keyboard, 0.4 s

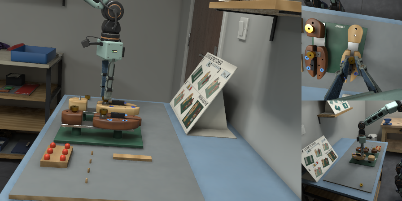R -127 298 1207, 0 100 0, -46 0 89, 24. Base. Camera 1229, 3 25 97, 99 -10 0

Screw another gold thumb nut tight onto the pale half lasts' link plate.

> d1 z10
